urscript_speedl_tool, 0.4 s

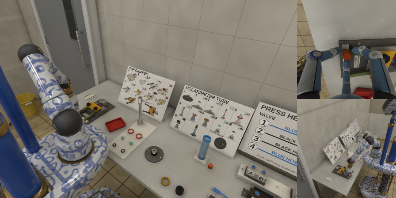R -505 783 970, 0 99 15, 92 -6 38, 35, tips 0 -25 146, 23 13 146, -22 13 146. Base. Camera 1631, 1 57 82, 100 -2 0

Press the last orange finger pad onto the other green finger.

speedl(in_tool([0.001, 0.002, -0.035, 0.00, 0.00, 0.00]), a=5)
rq_move(189)
set_thumb([0.000, 0.000, 0.000])
set_index([-0.003, -0.002, 0.000])
set_middle([0.000, 0.000, 0.000])
set_base([0.000, 0.000, 0.000])
